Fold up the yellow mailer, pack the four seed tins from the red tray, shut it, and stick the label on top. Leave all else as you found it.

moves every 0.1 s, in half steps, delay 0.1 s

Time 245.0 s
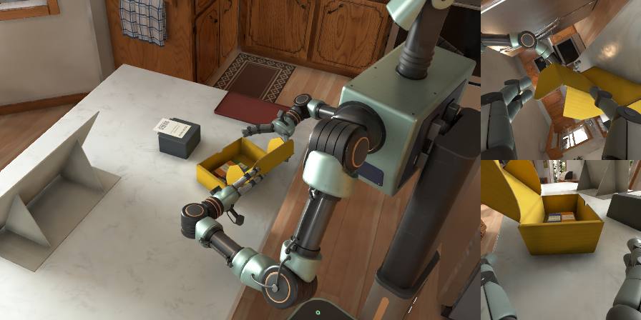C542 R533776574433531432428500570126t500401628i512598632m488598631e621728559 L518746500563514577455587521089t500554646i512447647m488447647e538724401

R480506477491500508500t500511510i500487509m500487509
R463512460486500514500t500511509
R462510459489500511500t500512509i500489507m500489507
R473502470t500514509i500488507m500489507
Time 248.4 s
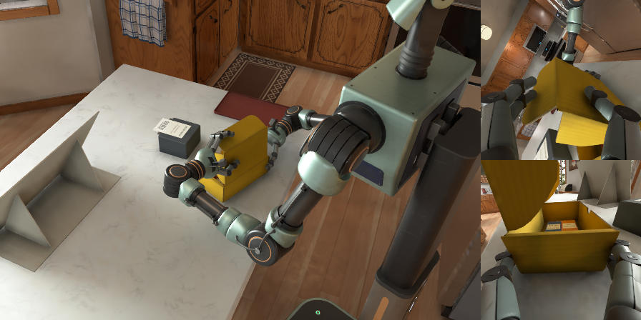C542 R524778565432521430429500570126t500424644i512575645m488574646e613727557 L504740530564514576535583456076t500547646i512454647m488453647e529731436

L460526534459490453500t500499500
L477516520475494472500m500501500
L496506504490498490500
Lm500502500
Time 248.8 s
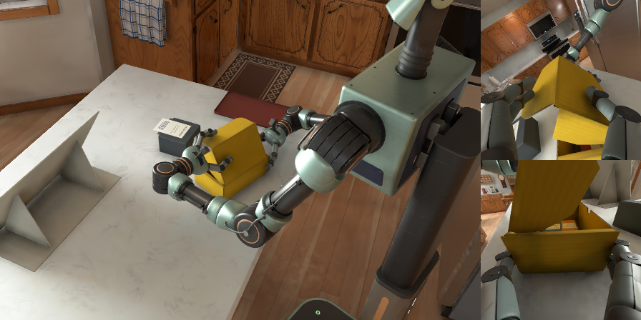C542 R524778565432521430428500570126t500424644i512575645m488574646e613727557 L495745537564513576559554440079t500548646i512454647m488450647e523728446

L503498497m500503500
hold
Lt500497500i500504500m500500499
L499500501497500497500t500489500i500512500m500499500
L497504503493498493500i500512500
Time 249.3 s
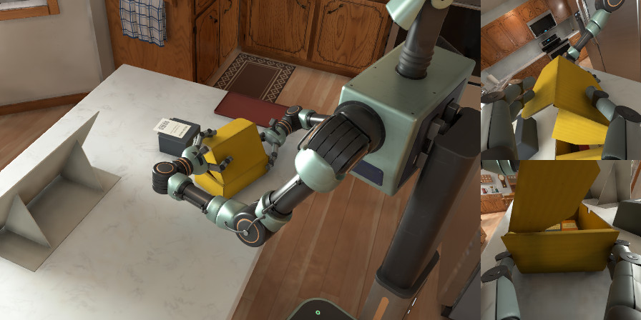C542 R524778565432521430428500570126t500424644i512575645m488574646e613727557 L495745537564514576560553440078t500548645i512454647m488451647e523728446

L499508501489498486500t500491500i500510500
L499510499483496480500t500496500
L500512497480496477500t500496500
L501512496480496477500t500496499i500503499m500505500
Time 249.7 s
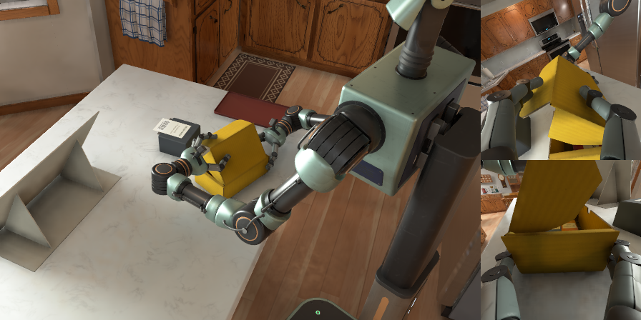C542 R524778565432521430428500570126t500424644i512575645m488574646e613727557 L495747538564514576565542437063t500537646i512466647m488448647e522727448

L503512494485496482500t500486497i500511498m500514500
L504510493487496484500t500477494i500518496m500522499
L506508494489498486500t500478494i500518496m500522499
L504506493490498490500t500482495i500521495m500519498
